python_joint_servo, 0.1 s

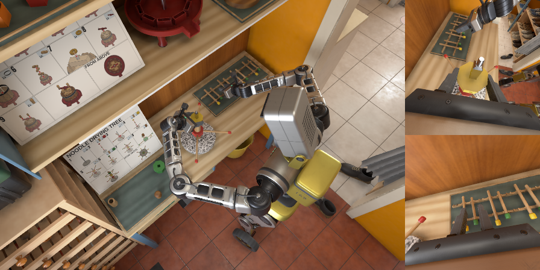R joints 63 54 -85 103 19 -59 -99, 569 -281 130, 75 -14 -64, -18 -98 0, 26. L joints 79 28 -82 71 -56 65 -68, 521 13 232, -11 -75 -65, -99 16 -2, 60. Torso joints 490. Base. Camera 41 527 1471, 29 -33 -90, -78 -62 -2
right.servo_j([1.097, 0.950, -1.492, 1.790, 0.339, -1.023, -1.720])
right.gripper.move(0.026)
left.servo_j([1.384, 0.495, -1.438, 1.236, -0.969, 1.131, -1.194])
left.gripper.move(0.060)
torso.move(0.490)
base.move(0.000, 0.000, 0.000)

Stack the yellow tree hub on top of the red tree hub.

left.servo_j([1.381, 0.496, -1.440, 1.240, -0.973, 1.125, -1.194])
left.gripper.move(0.050)
